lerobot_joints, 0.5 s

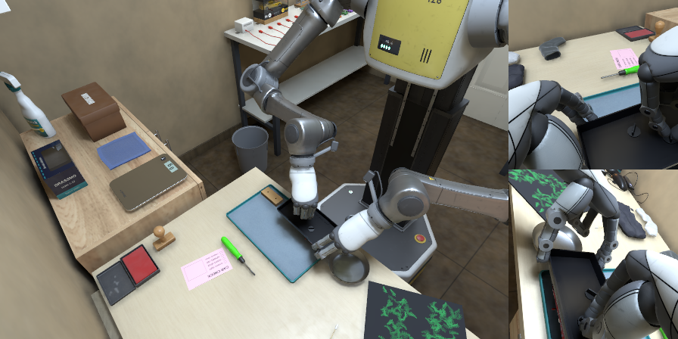R joints 40 28 -70 113 26 -69 40, 510 32 69, -4 -5 -100, 68 73 -7, 0, tips 17 44 133, 18 59 135, 7 47 72, -11 44 64. L joints 11 40 -45 120 17 -57 71, 521 127 59, -4 -46 -89, -100 0 4, 82, tips 11 -2 134, 26 -100 135, 7 -100 135, -11 -47 60. Torso joints 769. Base. Camera 919 392 777, -40 -59 -70, -77 63 -8
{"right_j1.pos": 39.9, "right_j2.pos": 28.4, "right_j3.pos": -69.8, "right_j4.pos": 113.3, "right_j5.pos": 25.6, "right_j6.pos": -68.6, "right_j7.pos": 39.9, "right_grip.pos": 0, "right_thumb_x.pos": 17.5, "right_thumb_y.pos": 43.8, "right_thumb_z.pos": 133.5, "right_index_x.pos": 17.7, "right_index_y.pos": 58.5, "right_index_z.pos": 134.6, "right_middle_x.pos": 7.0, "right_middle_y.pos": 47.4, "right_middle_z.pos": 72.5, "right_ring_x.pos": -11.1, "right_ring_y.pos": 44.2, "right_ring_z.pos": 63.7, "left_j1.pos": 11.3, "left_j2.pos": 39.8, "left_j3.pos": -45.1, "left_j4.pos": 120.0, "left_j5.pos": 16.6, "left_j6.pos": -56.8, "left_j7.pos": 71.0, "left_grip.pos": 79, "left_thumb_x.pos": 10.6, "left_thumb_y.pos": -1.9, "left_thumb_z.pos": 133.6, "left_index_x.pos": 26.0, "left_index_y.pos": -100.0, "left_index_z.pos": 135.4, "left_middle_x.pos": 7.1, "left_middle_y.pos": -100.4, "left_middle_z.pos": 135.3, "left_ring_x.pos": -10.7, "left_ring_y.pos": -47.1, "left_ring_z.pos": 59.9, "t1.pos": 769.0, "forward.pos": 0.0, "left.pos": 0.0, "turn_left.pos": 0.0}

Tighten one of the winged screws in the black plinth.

{"right_j1.pos": 36.5, "right_j2.pos": 24.8, "right_j3.pos": -69.0, "right_j4.pos": 113.3, "right_j5.pos": 15.3, "right_j6.pos": -76.8, "right_j7.pos": 50.5, "right_grip.pos": 0, "right_thumb_x.pos": 17.5, "right_thumb_y.pos": 51.6, "right_thumb_z.pos": 130.2, "right_index_x.pos": 18.9, "right_index_y.pos": 51.2, "right_index_z.pos": 131.9, "right_middle_x.pos": 7.1, "right_middle_y.pos": 48.5, "right_middle_z.pos": 67.7, "right_ring_x.pos": -11.1, "right_ring_y.pos": 47.1, "right_ring_z.pos": 60.1, "left_j1.pos": 11.2, "left_j2.pos": 39.7, "left_j3.pos": -45.1, "left_j4.pos": 119.9, "left_j5.pos": 16.5, "left_j6.pos": -56.8, "left_j7.pos": 71.0, "left_grip.pos": 65, "left_thumb_x.pos": 11.6, "left_thumb_y.pos": -33.9, "left_thumb_z.pos": 131.6, "left_index_x.pos": 24.9, "left_index_y.pos": -84.5, "left_index_z.pos": 136.0, "left_middle_x.pos": 6.9, "left_middle_y.pos": -85.0, "left_middle_z.pos": 134.3, "left_ring_x.pos": -10.6, "left_ring_y.pos": -46.5, "left_ring_z.pos": 60.3, "t1.pos": 769.0, "forward.pos": 0.1, "left.pos": 0.0, "turn_left.pos": 0.0}
